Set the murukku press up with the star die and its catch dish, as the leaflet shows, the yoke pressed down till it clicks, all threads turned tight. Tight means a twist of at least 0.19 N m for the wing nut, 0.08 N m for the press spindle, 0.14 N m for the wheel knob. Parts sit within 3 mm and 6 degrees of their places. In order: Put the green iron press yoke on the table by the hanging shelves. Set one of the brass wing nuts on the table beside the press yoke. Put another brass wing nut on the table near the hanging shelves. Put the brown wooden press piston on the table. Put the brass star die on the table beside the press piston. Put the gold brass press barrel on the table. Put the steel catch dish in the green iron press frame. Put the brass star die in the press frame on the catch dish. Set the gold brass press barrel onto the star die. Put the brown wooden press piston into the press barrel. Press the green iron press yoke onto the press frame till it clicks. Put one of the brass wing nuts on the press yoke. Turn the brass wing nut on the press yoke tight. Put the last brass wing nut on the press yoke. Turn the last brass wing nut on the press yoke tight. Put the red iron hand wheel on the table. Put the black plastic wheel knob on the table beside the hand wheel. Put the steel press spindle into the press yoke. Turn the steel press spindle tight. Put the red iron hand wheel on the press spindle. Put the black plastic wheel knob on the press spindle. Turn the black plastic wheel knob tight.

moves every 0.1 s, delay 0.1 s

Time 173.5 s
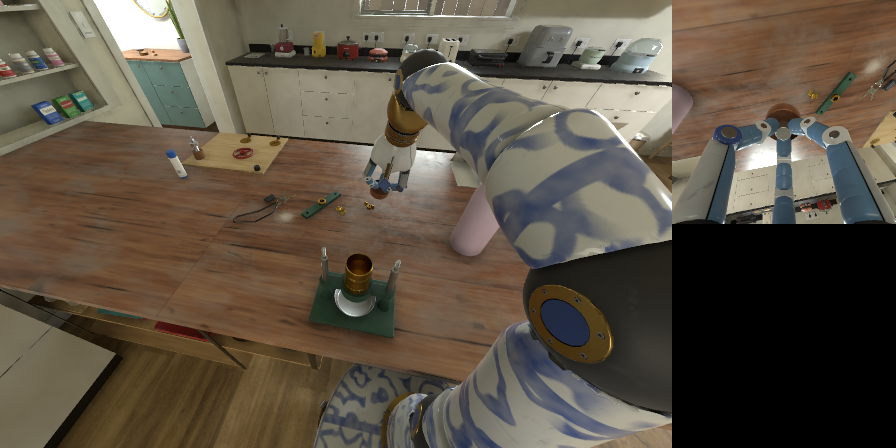C546 R525581358496595531433475570012t500485646i512507646m489507646e538531257 E511546

R478489439481495498500
R478493436479495497500
R481499440481495497500e490501483
R484506446486496497500i485489491
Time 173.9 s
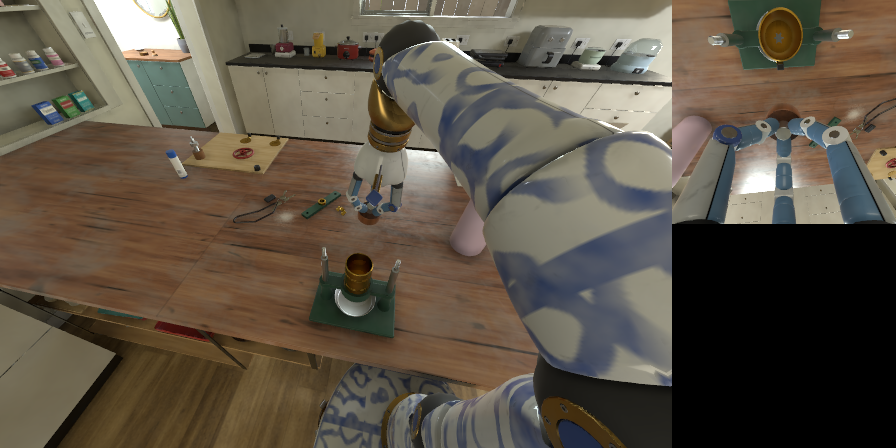C546 R516577334497599510428491569012t500485646i512507646m489507646e535531250 E511546

R489515461491498498500
R493520475
R497516489
R499507496
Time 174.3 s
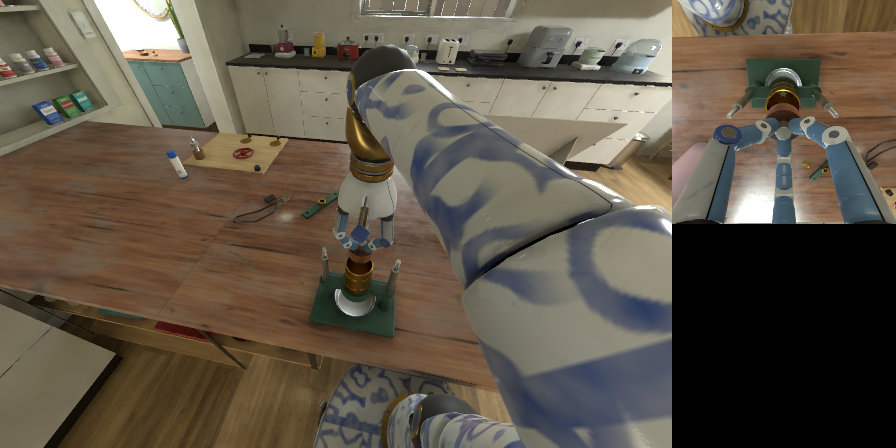C546 R511582317500600498426501567012t500485646i512507646m489507646e530533240 E511546

hold
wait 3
R500500500
hold
hold
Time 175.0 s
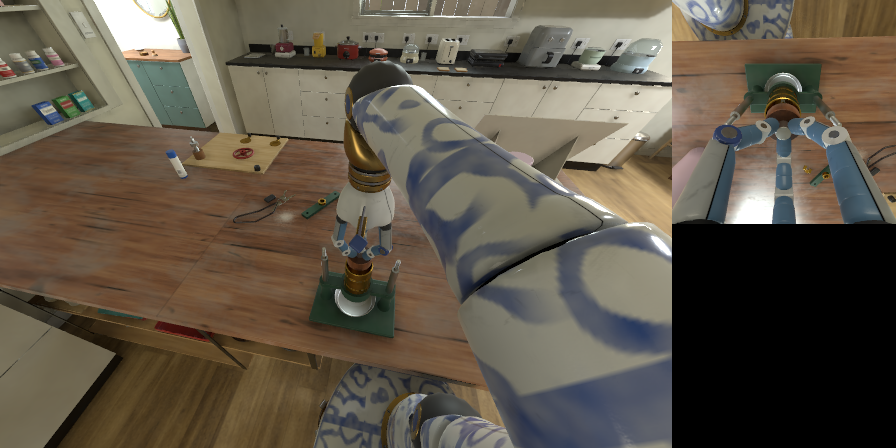C546 R511584316500600497426502567012t500485646i512507646m489507646e530533239 E511546

R501505500
R501511500499500501500
R501513500
R501512501
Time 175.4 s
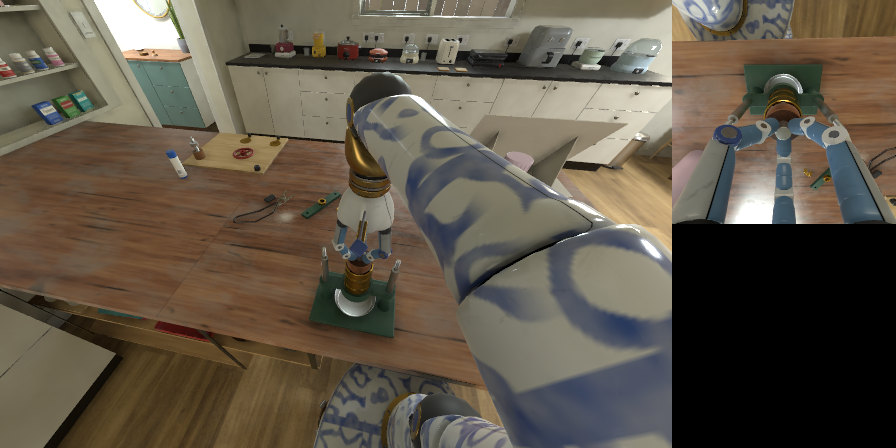C546 R511588316499600496426502567012t500485646i512507646m489507646e530533239 E511546

R500511500
R500510500
R500506500
R500502500
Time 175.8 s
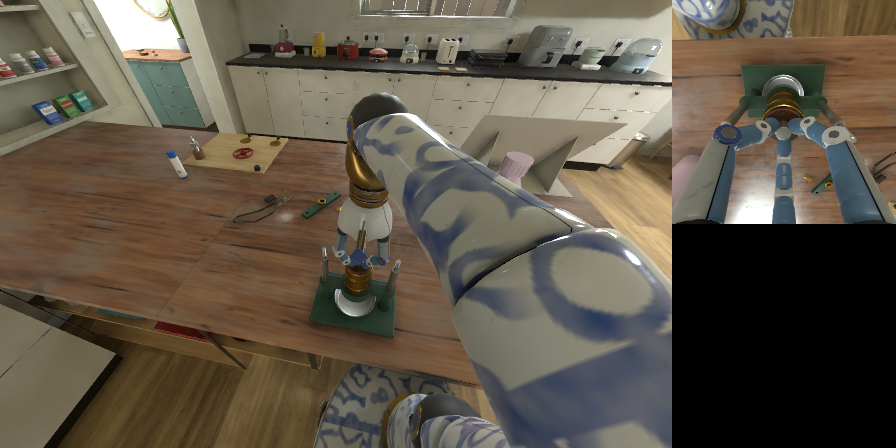C546 R511592316499600496426502567012t500485646i512507646m489507646e530533239 E511546

Rt500513493i486488490
hold
Rt500510495i489491493m510494494
Rt500503498i496497498m503498498
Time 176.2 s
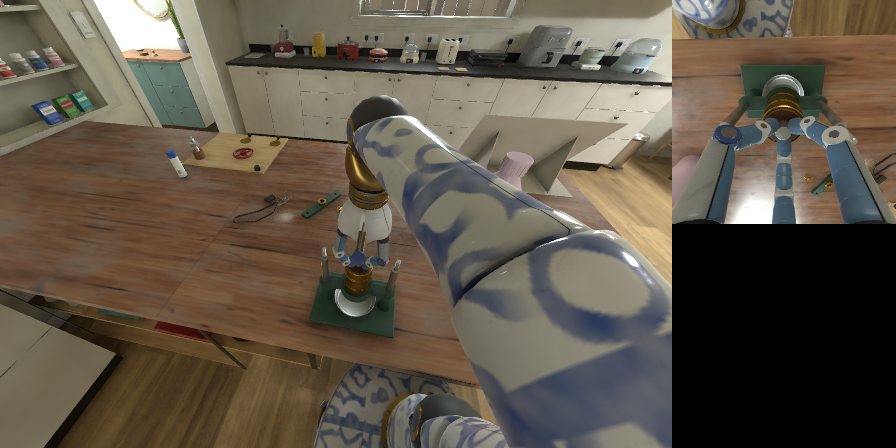C546 R511592316499600496426502567012t500485646i512507646m489507646e530533239 E511546

Rt500499500i500501500m499500500
Rt500499500i501501500m499501500
Rt500499500i501501500m499501500
Rt500498500i502501500m498501500
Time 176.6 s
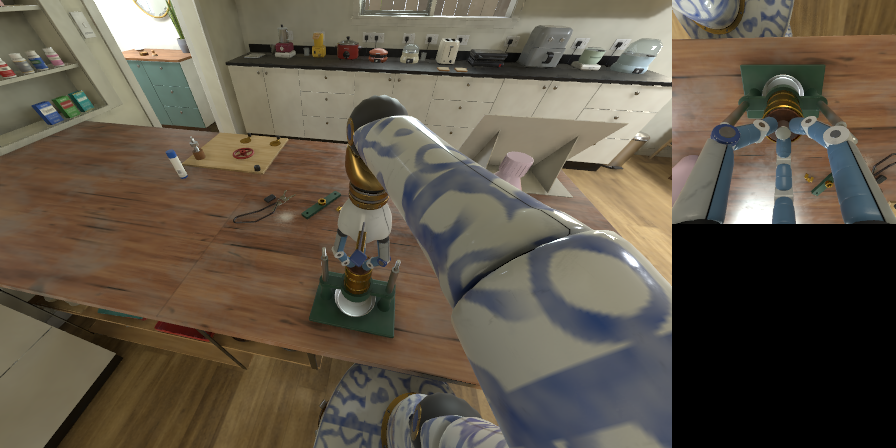C546 R511592316499600496426502567017t500483646i514508647m487508646e530533239 E511546

Rt500497500i502501500m498501500
Rt500499500i503502500m497502500
Rt500499500i503501500
Rm498501500
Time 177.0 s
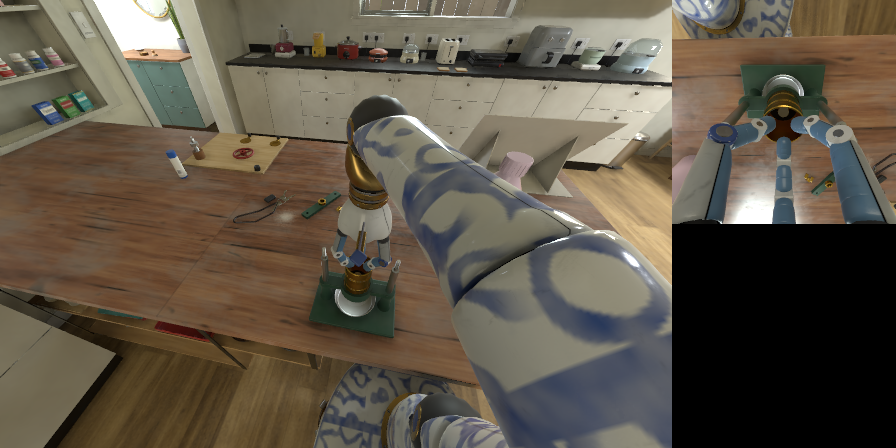C546 R511592316499600496426502567021t500481646i516510647m485509646e530533239 E511546

R500498500
R500489500
R500480500
R500474500
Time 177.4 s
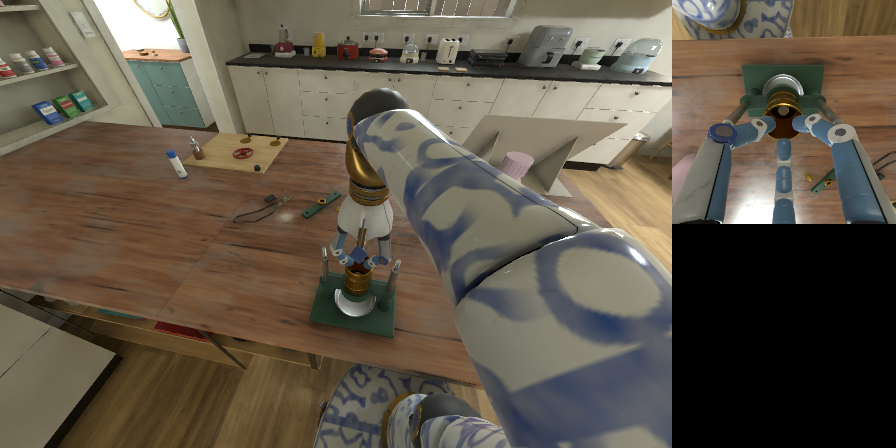C546 R511589316499600496426502567024t500480646i517510647m483510646e530533239 E511546

R500475500
R500484500
hold
hold
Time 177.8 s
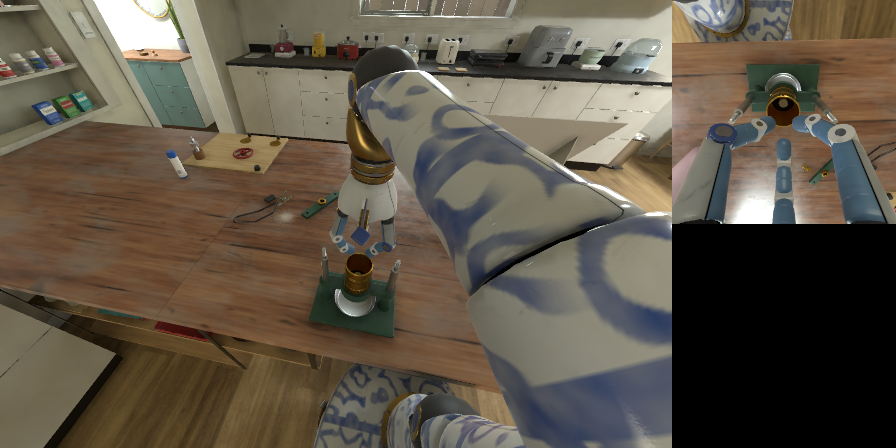C546 R511581316499600496426502567024t500480646i517510647m483510646e531533240 E511546

hold
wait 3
R500490503501498501500t500494500i505503499m495503500
R499483508503496501500t500489500i510506499m490506500
R498489517507493502500t500488500i511507500m489507500
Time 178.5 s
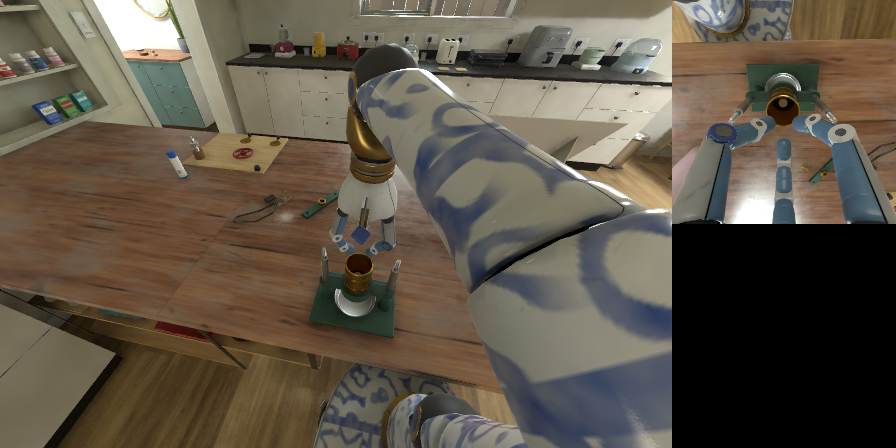C546 R511580316499600497425501566026t500479646i518510647m482510646e531533241 E511546

R497502525510490502500
R497516535514483502500t500496500
R496527544516476501500
R496533549516472499500i501500500
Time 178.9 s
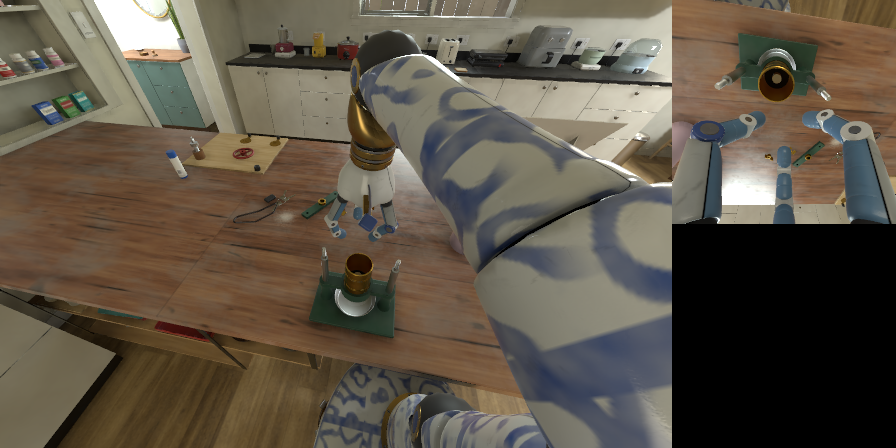C546 R510580327496599509416491553050t500467646i528517646m472517646e533532243 E511546

R497535552515470497500
R497531550514473496500
R498526547512479496500
R498517539509487498500
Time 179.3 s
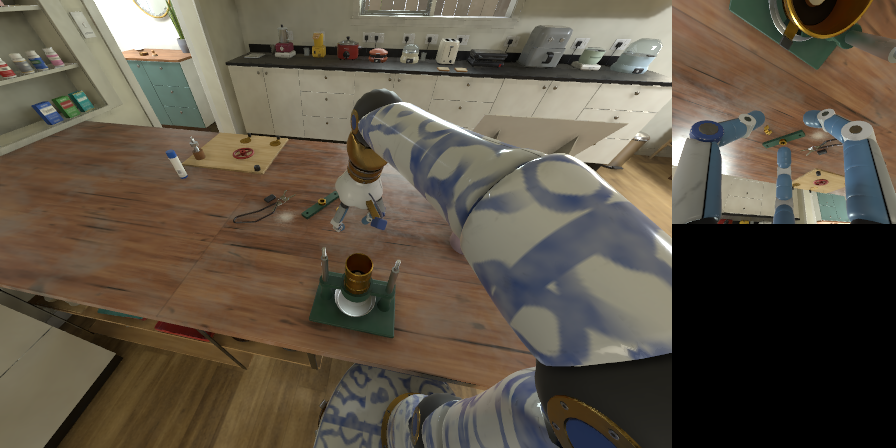C546 R508594348491596526402488513051t500467646i529517647m471517646e537531254 E511546

R498510531506493499500
R499505518
hold
hold
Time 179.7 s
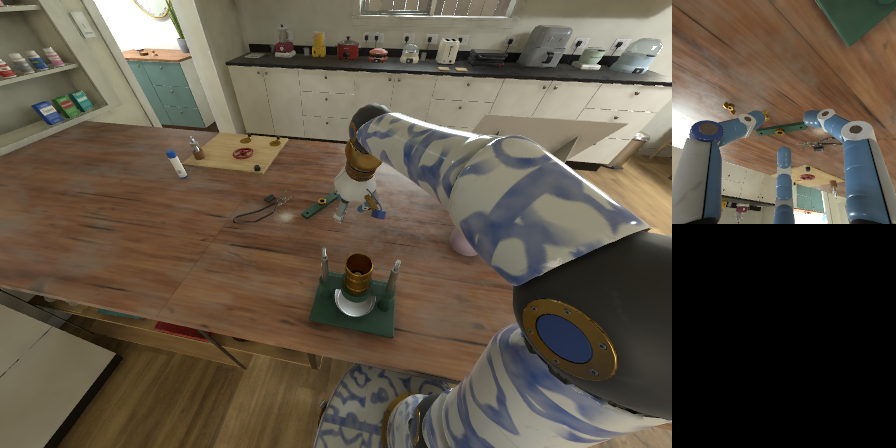C546 R508599361490594532401490499051t500467646i529517647m471517646e540532264 E511546

hold
hold
B500507500
B500518500
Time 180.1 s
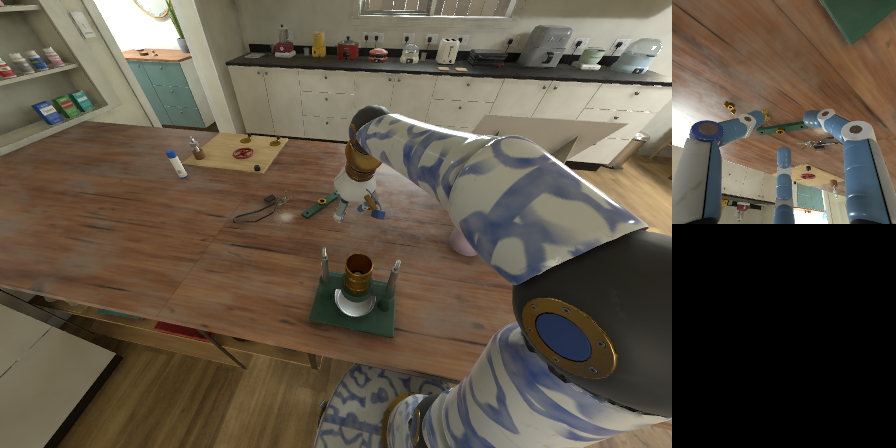C546 R508599361490594533401490499051t500467646i529517647m471517646e540532264 E511546

B500529500
B500534500
B500532499
B500524499
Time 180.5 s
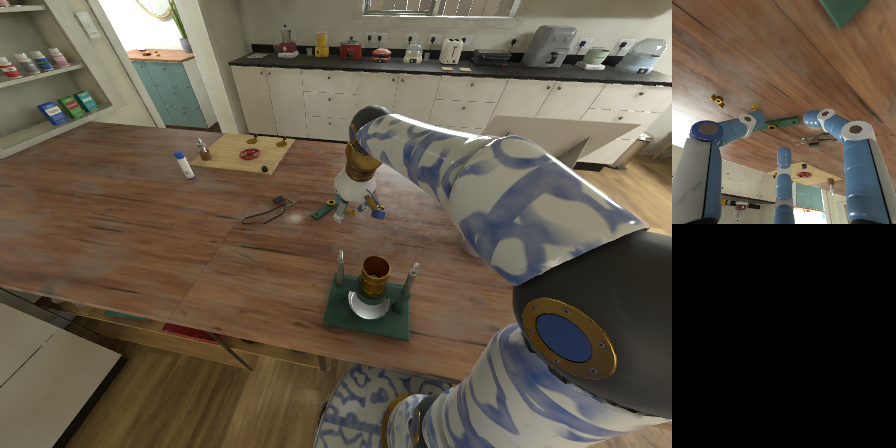C546 R508599361490594533401490499051t500467646i529517647m471517646e540532264 E511546

B500513500
hold
hold
hold
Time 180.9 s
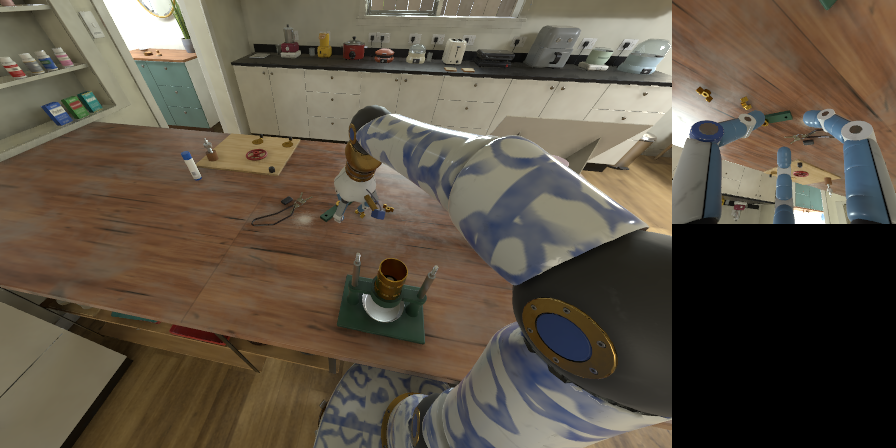C546 R508599361490594533401490499051t500467646i529517647m471517646e540532264 E511546

hold
R498503512500499499500
R496505526500496497500
R494509541500489493500
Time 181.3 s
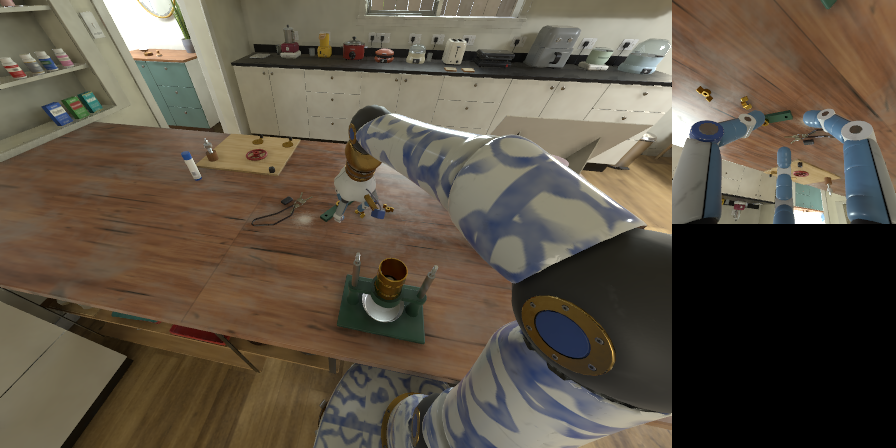C546 R507599363490594533400490499051t500467646i529517647m471517646e540532267 E511546

R492510548501482490500
R492512554502476487500
R494514556502472485500
R496519555501471482500
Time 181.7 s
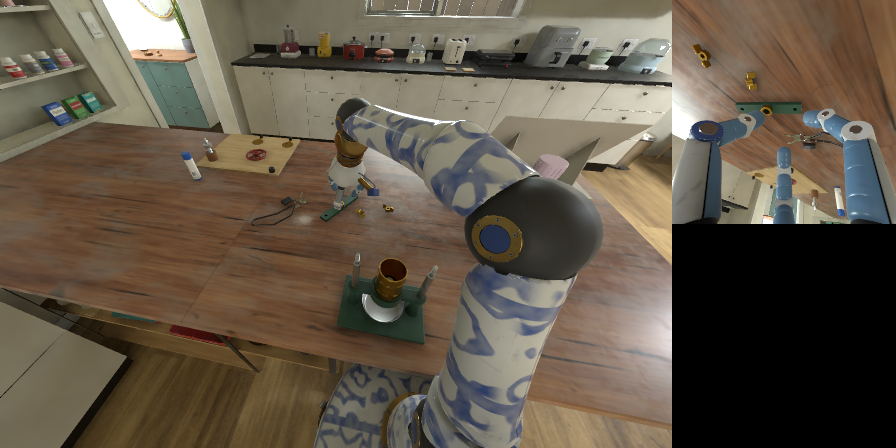C546 R505603382496595531403503475051t500467646i529517647m471517646e542540289 E511546

R497524551499472480500
R498528540497477480500
R499531528495482480500
R499528516495488484500
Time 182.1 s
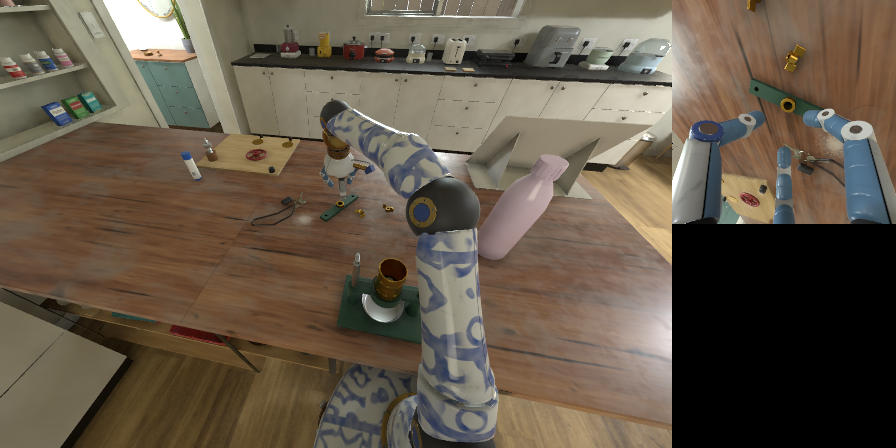C546 R504613402509596527424525440051t500467646i529517647m471517646e535557312 E511546

R499523507497492489500
R500513502
hold
hold
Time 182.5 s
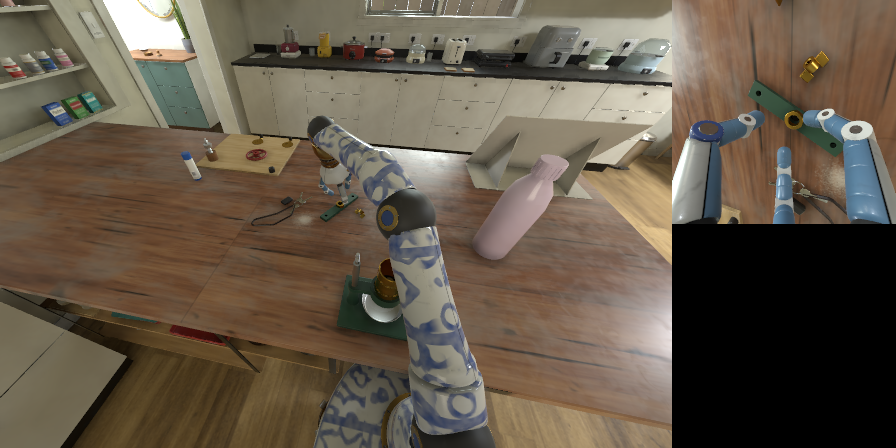C546 R504622406522595524437532429051t500467646i529517647m471517646e528567319 E511546

R500499500500500500500
hold
R500500500
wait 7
R499510498
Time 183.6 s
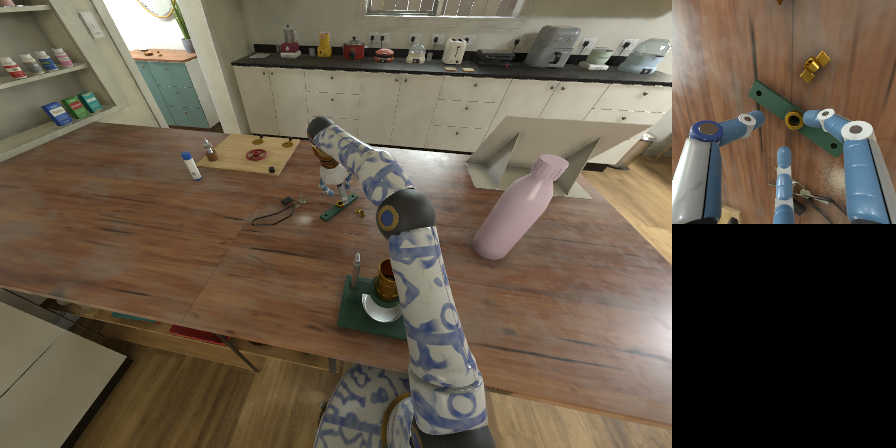C546 R504622407522595524437533430051t500467646i529517647m471517646e528567319 E511546

R499520497500501500500
R499522497
R499519498
R499516499
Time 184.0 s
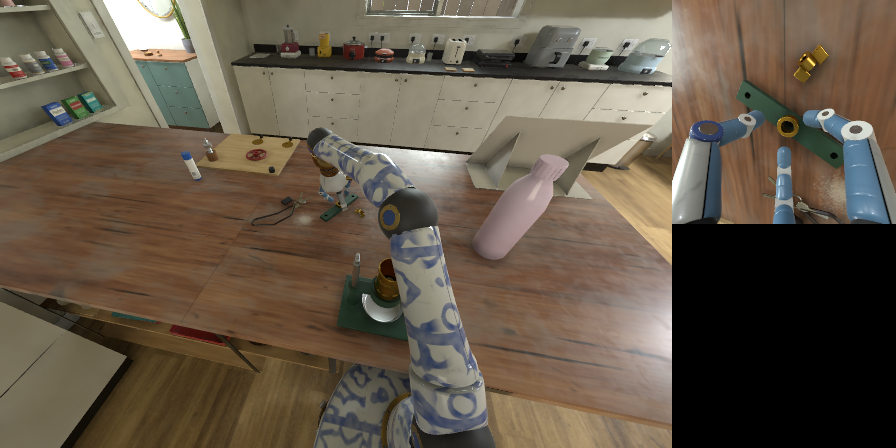C546 R503630406522595524436533430051t500467646i529517647m471517646e529566319 E511546

R500514500t500503500i498499500m502499500
R500509500500501500500t500505500i496498500m503498500
hold
Rt500505500i496498500m503498500
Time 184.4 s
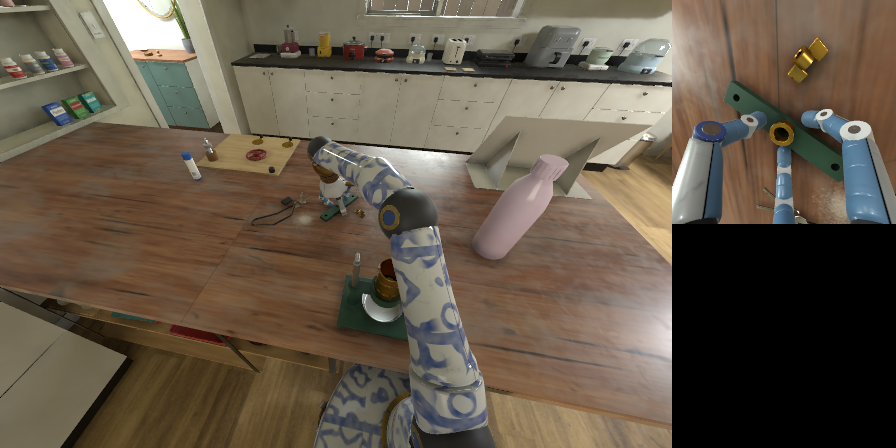C546 R503634405522595524436533431044t500471646i527514646m474516646e529567320 E511546

Rt500505500i496499500m503498500
R500501500500499500500t500505500i496499500m503498500
Rt500505500i496499500m503498500
Rt500505500m503498500
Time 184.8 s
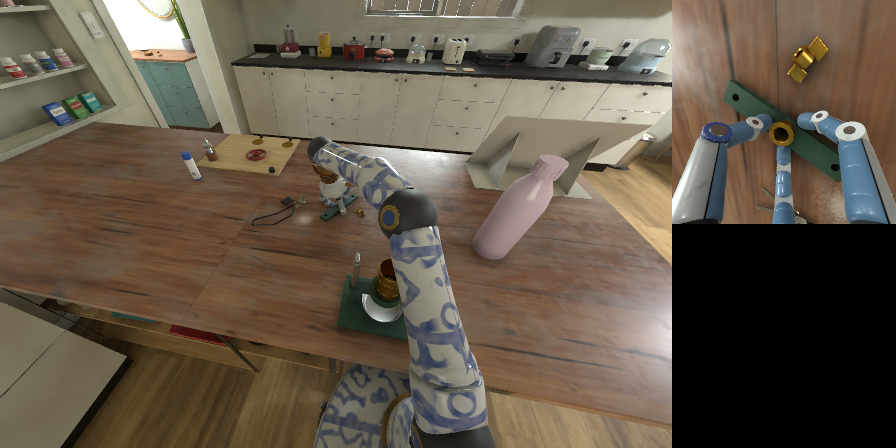C546 R503635405522595524436533430034t500477647i522512646m477513646e529567320 E511546

Rt500499500i497499501m503498501
Rt500499500i497498501m499501501
Rt500506498i496498498m505498498
Rt500517493i483491491m518491491
Rt500525487i473485482m529484482
Rt500520490i477487486m525486486
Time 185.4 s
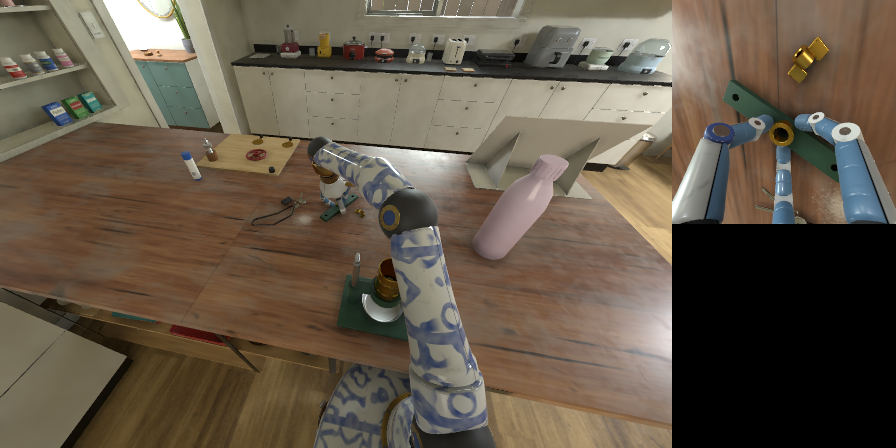C546 R503635405522595524436533430030t500478646i520511646m478512646e529567320 E511546

Rt500520490i476487486m525486486
Rt500521489i475486484m527485484
R500498500i475487485
R500492500t500520490i476487486m525486485
R500483499t500521489i475487485m527486484
R500477499t500523488i472485482m529483481
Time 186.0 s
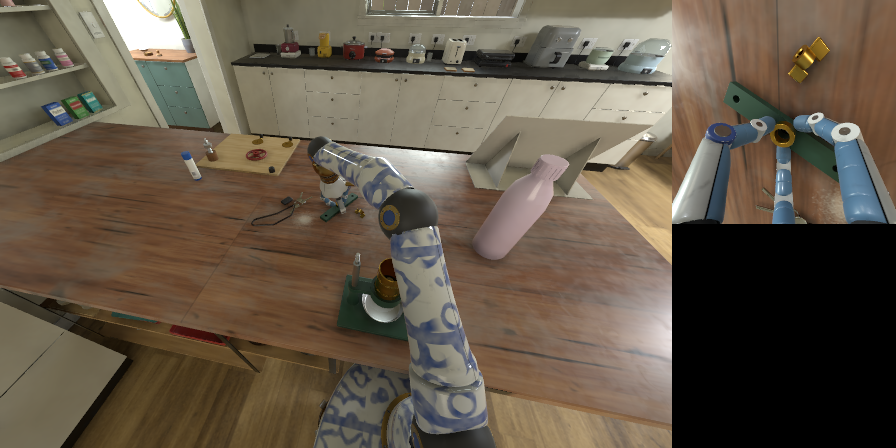C546 R503633405522595524436533430028t500480646i519510645m479512645e529566319 E511546

R500474499t500524487i471484481m531483480
R500474500
R500477500i470485480
R500486500
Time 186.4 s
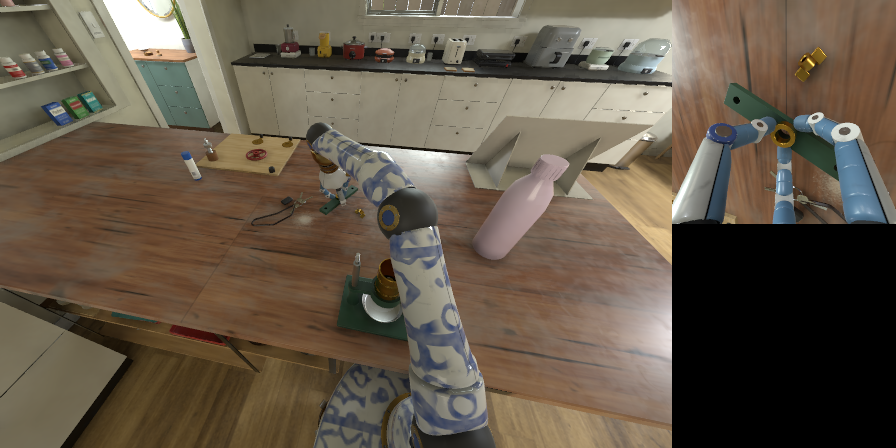C546 R503624405522595524436533430027t500481645i519510645m480513645e528566318 E511546

hold
hold
hold
R502484495500501500500
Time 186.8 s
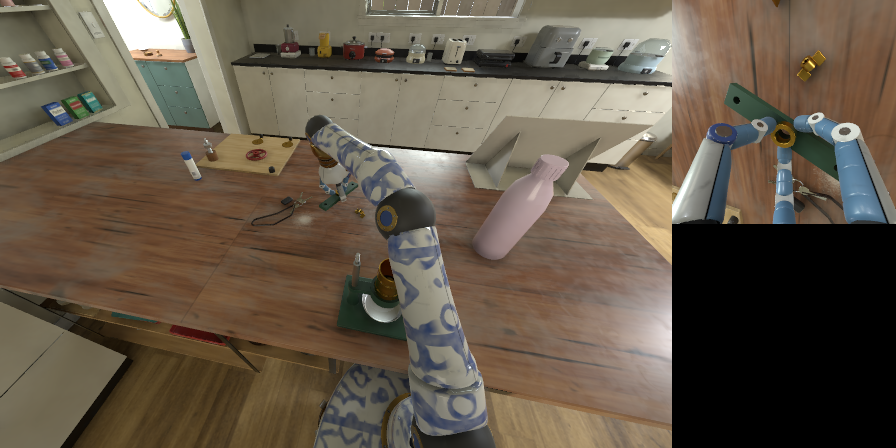C546 R503621405522595524436533430027t500481645i519511645m480513645e527566318 E511546

R504469489501503502500
R507458476503507508500
R511456465504510514500
R516456455506513520500
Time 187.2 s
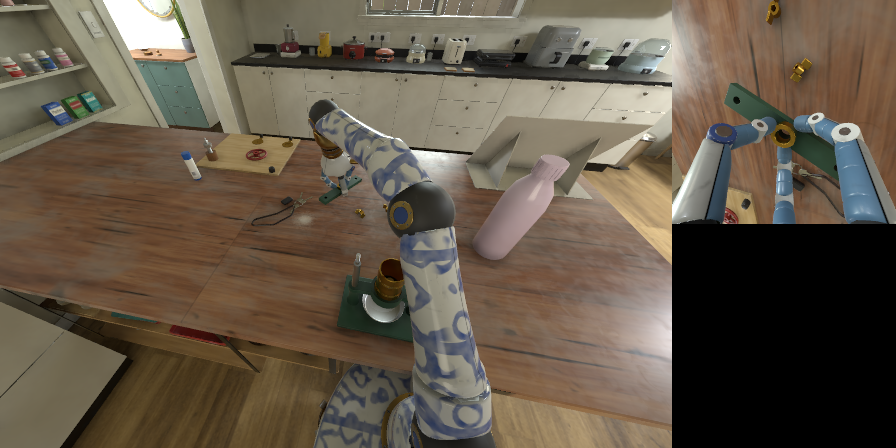C546 R505609399517595525429530436027t500481645i519511645m480513645e531559313 E511546

R517460449506515523500i469486480m531482479
R517464446504517521500
R516467444501519517500
R515470444498521512500
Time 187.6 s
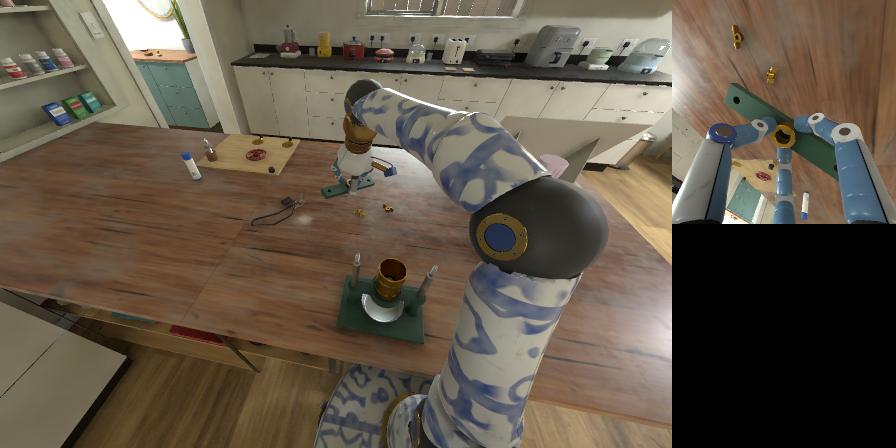C546 R512592375494594533409508459027t500482645i519511645m479513645e544536278 E511546

R515472444495522508500
R516473444492522504500
R516474443490522500500
R515477443486523492500
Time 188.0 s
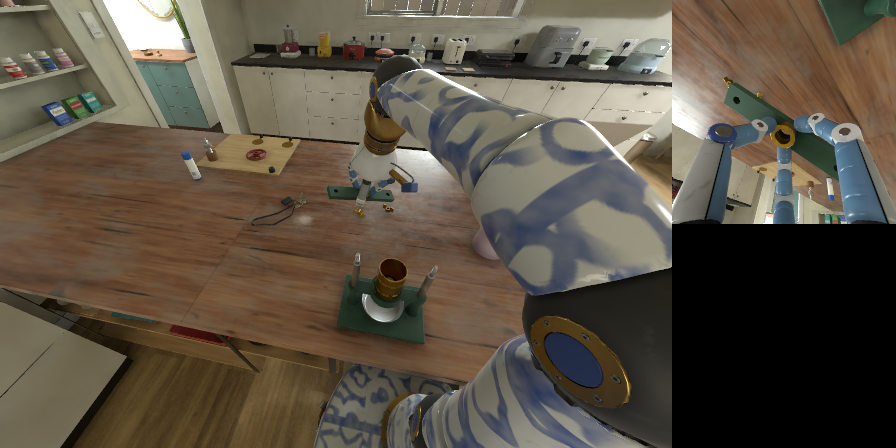C546 R518582355496596528401500486027t500482645i519511645m479513645e539532260 E511546

R514480444482523485500
R514484445481521480500i469487480
R514489447483518480500
R512498454488513485500
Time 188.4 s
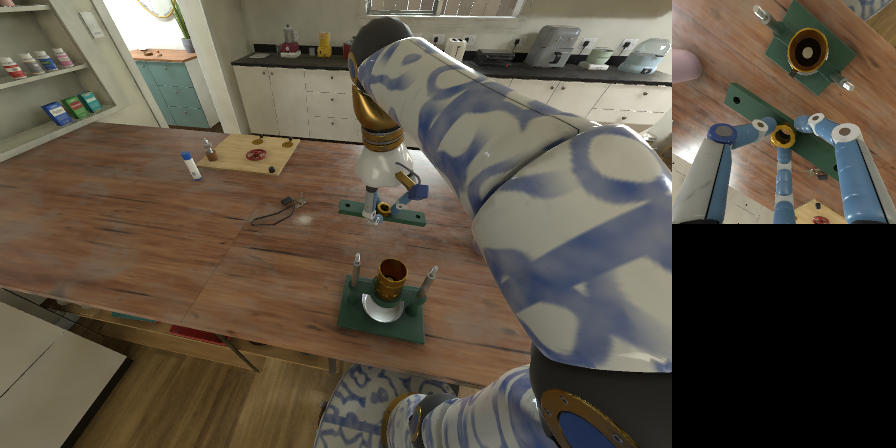C546 R524575331522597504403521515027t500482645i519511645m479513646e536531253 E511546

R510507463493509491500e489502478
R507514475496505496500
R504518486
R502512495
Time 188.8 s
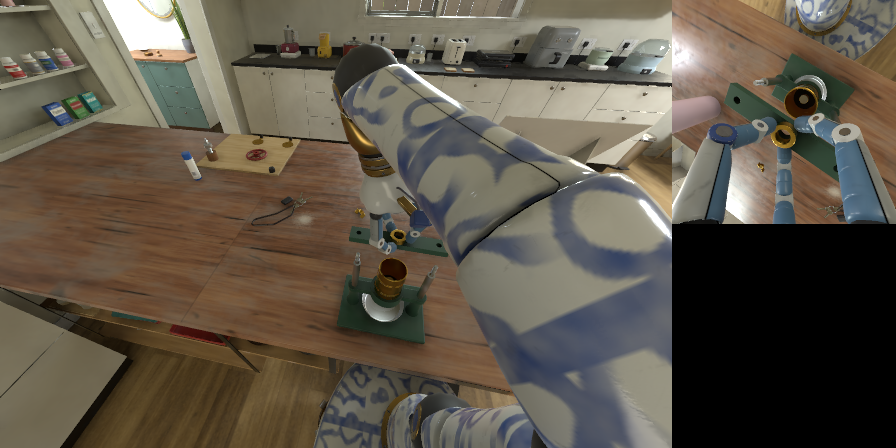C546 R528579317532594493409533523027t500482645i519512645m479513646e532532245 E511546

R500504498
hold
hold
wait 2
Rt500522488i469487481m532483479
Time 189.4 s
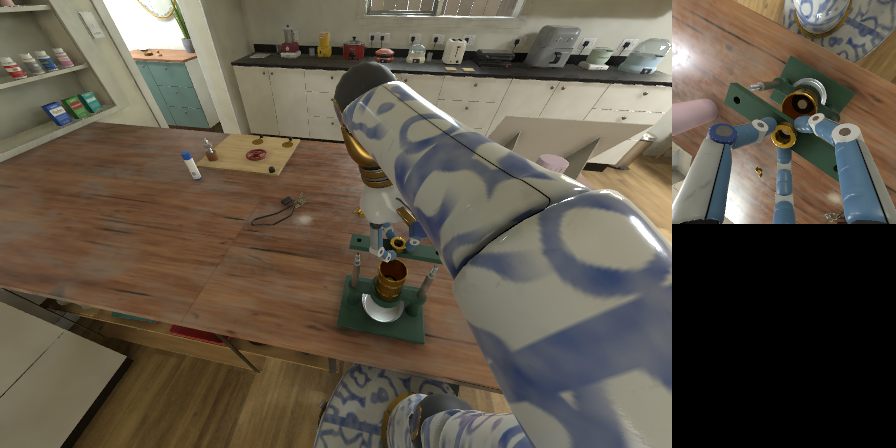C546 R528582316532594492409533523027t500482645i519512645m479513646e531532243 E511546

hold
hold
R500501493500499501500
R499504487500498501500
R499507488
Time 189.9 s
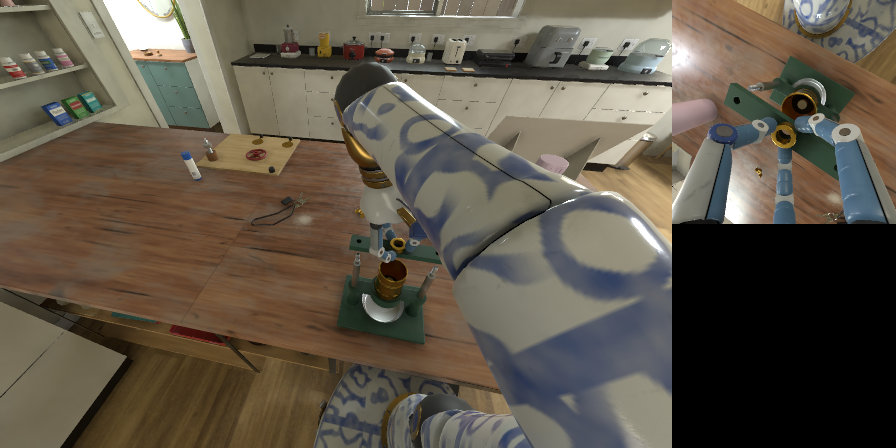C546 R528582314532595492408533522027t500482645i519512645m479513646e530533240 E511546

R499509495
R500510499i468487480m533483478
R500509500
R500505500
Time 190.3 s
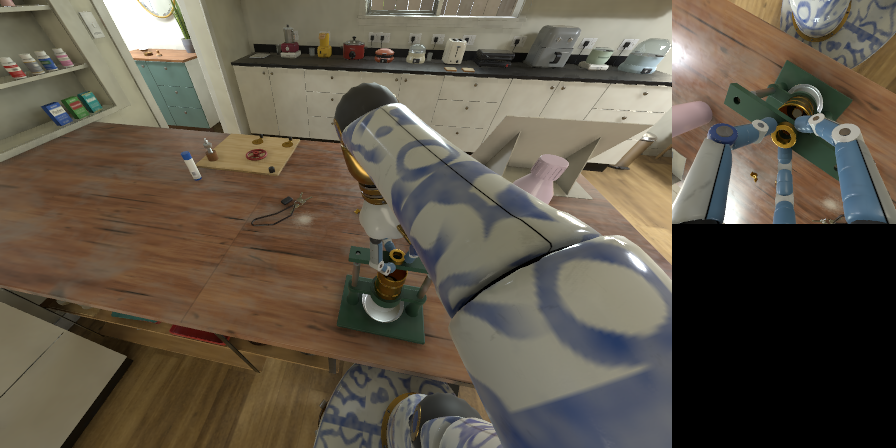C546 R528586312532595493408533521027t500482645i519512645m479513646e530533238 E511546

hold
R500499500
hold
hold
R500499500
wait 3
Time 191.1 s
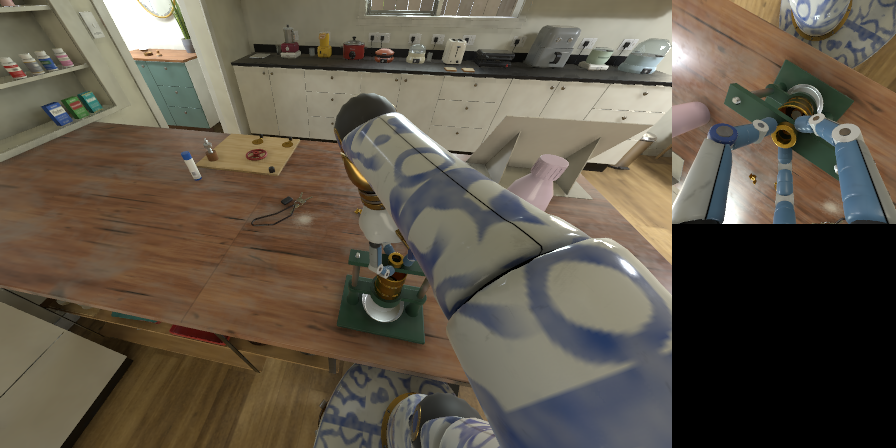C546 R528588312532595493408533521027t500482645i519512645m480514646e530533238 E511546

R500500500
R500502500501501501500t500520488i467488479
R499502500
R499502499
R499501499
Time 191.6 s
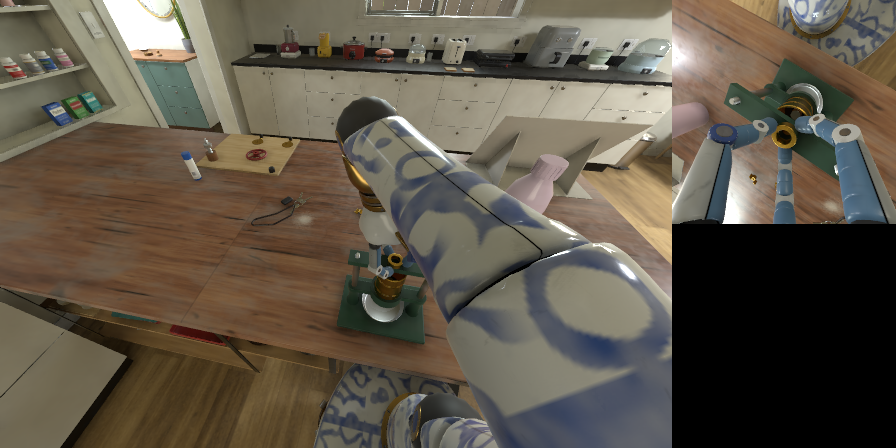C546 R528589312531595493408532522027t500483645i518513645m479514646e530533238 E511546

R500500499t500520489i468488480m532483479
R501500499
hold
R502501499m534483478
R502501500
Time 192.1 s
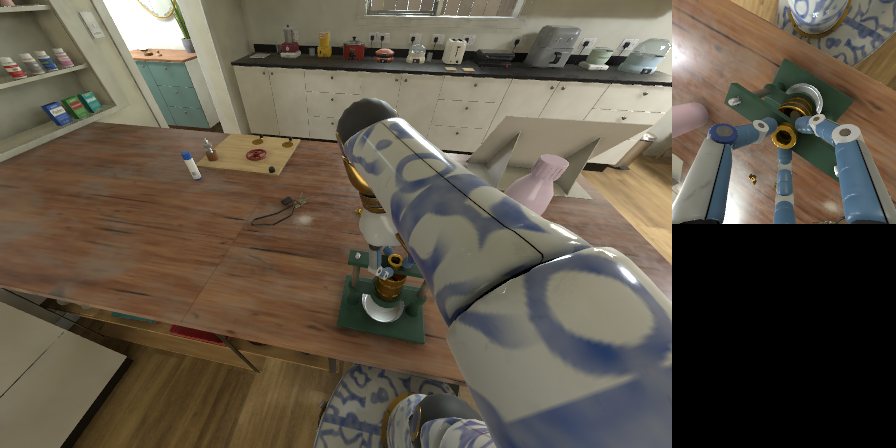C546 R528589312531595493408531522027t500483645i518513645m479513646e530533237 E511546

Rm533483479
R500499502i467487479m534483477
R499499501
R498499501t500519490m535482476
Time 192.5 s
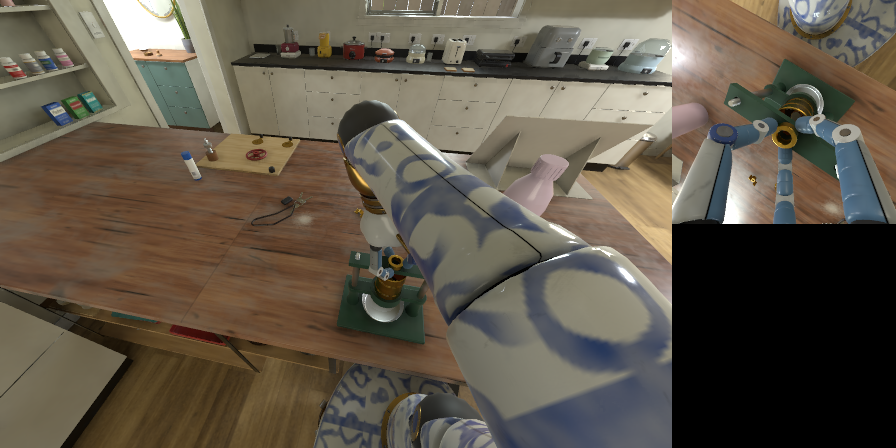C546 R528590312531595493408532522027t500483645i518513645m479514646e530533238 E511546

R498499500
Rm534482477
R500500499
R500501499
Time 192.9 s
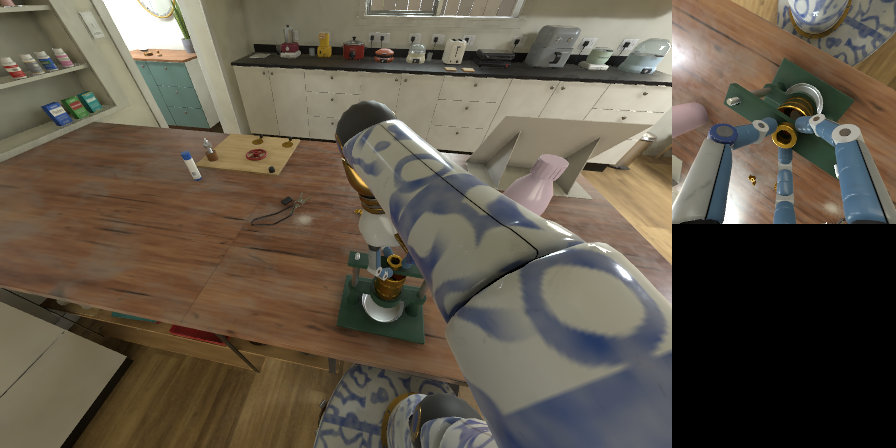C546 R528590312531595493408532522027t500483645i518513645m479514646e530533238 E511546

R500502500
R500503500
hold
R500502500
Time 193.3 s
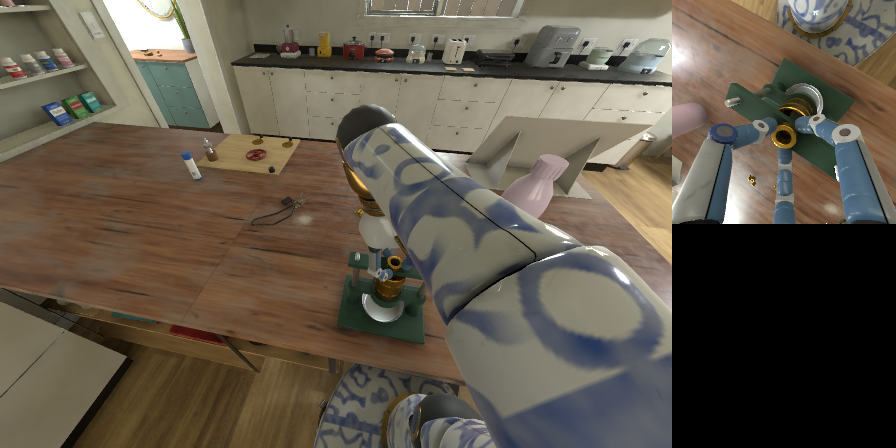C546 R528591312531595493408532522027t500483645i518513645m479514646e530533237 E511546

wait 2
R500505500
R500508500
R500510500
R500512500t500522487i472482480m530481480
R500513500
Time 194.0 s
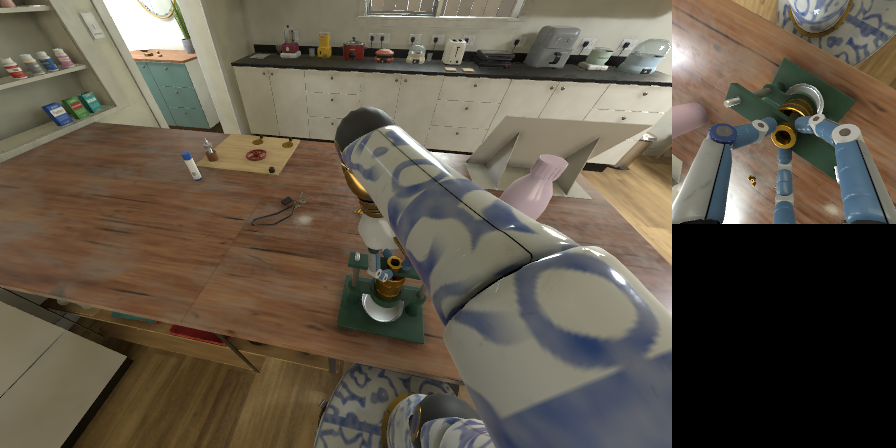C546 R528592312532595494408532522027t500482645i518512645m479513645e530533238 E511546

R501514500
R501514500
hold
hold
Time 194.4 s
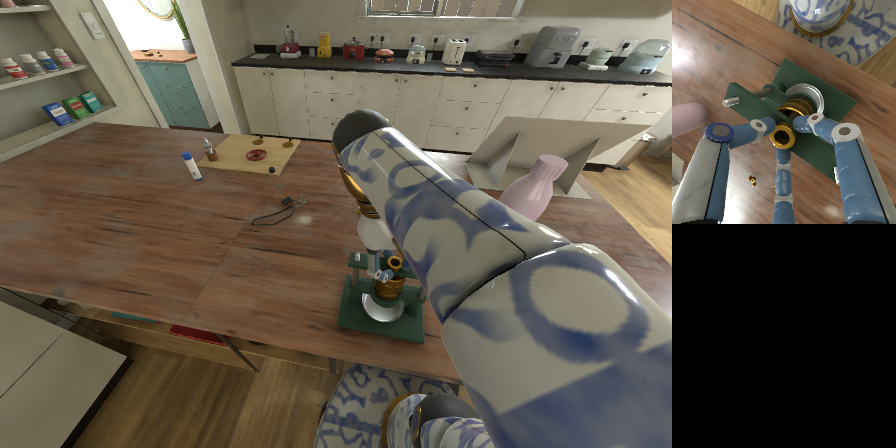C546 R528592312533594494408533522027t500481644i518510644m479511645e530533238 E511546

R502509500
R502504500
R501501500
R501498500
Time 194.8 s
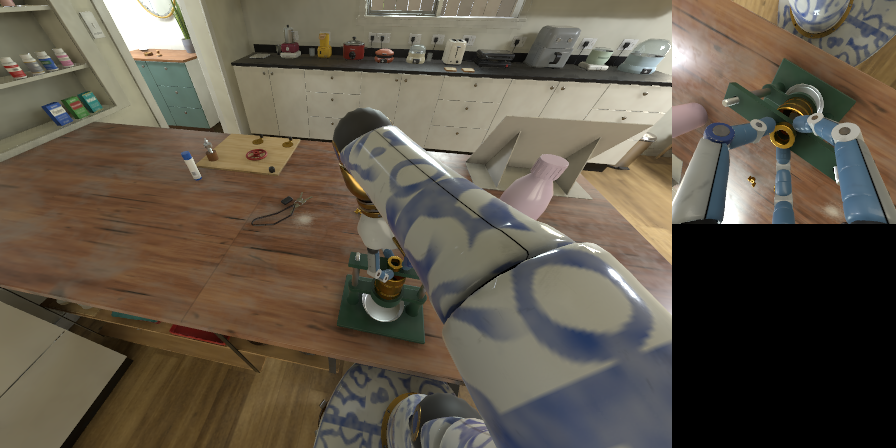C546 R528591312532595493408533522027t500481644i518510644m479511645e530533238 E511546

R501497500
R501496500
hold
hold
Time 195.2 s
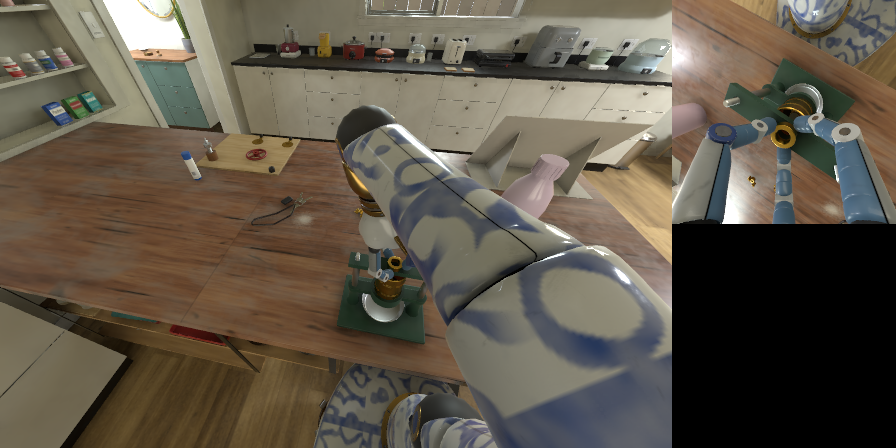C546 R528591312531595493408532522027t500482645i519511645m479512645e530533237 E511546

R501498500t500512495i484491492m517490492
Rt500499500i499500500m500499500
Ri501500500m499500500
Rt500498500i501500500
Rt500498499i501500499m499500499
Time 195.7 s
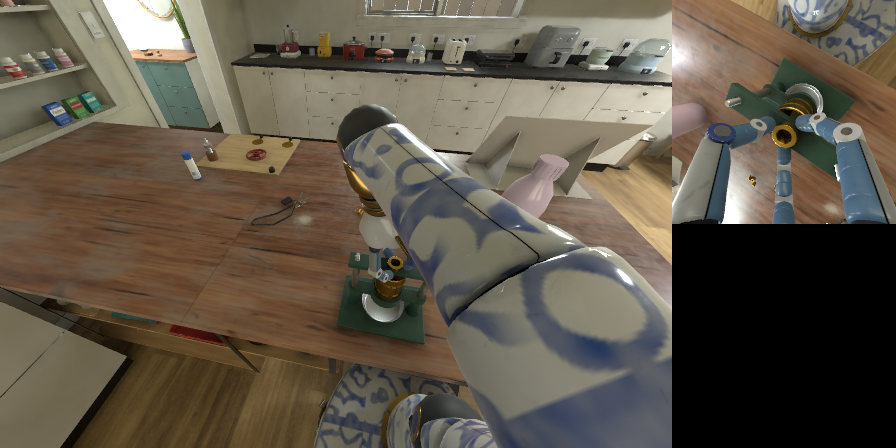C546 R528591312531595493408531522031t500480645i521512646m477513646e530533237 E511546

Rt500497499i501501499m499501499
Rt500490501i507504500m493504500
Rt500490502i507504501
Rt500492502i505503501m495503501
Rt500496501m499500501
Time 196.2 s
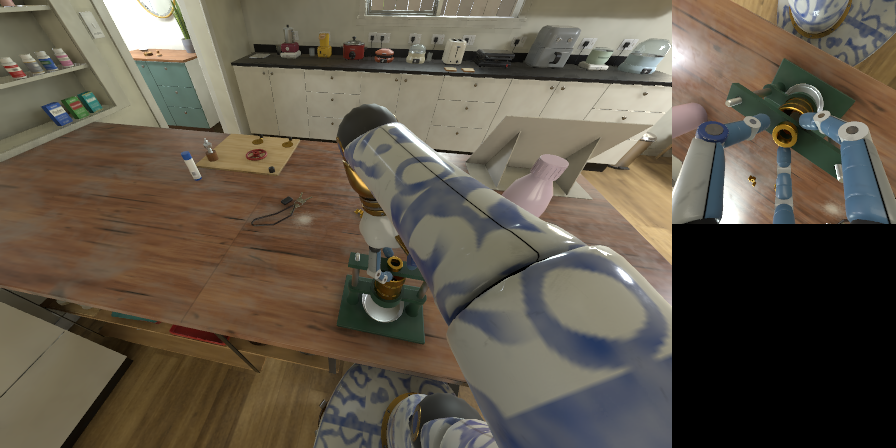C546 R528591312531595493408532522047t500470646i527516646m471517646e530533238 E511546

R500494500
R500484500
R500477500t500499500
R500474499
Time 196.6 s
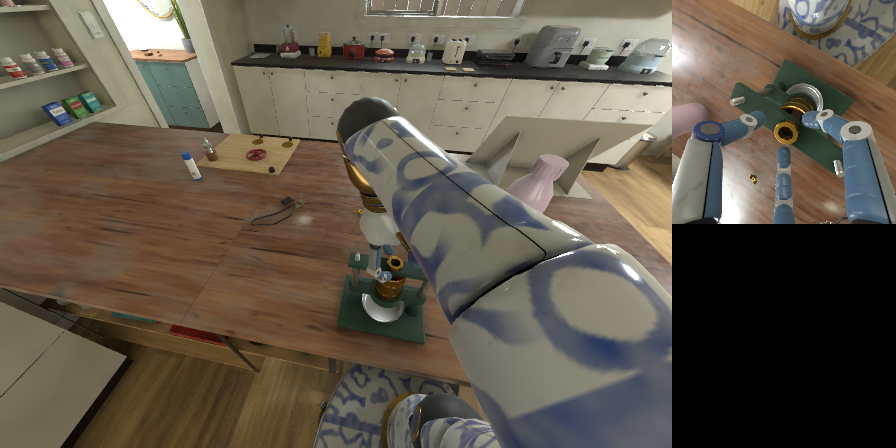C546 R528588312531595493408531522049t500468647i528516646m471516647e530533238 E511546

R500479499
R500489500
hold
hold
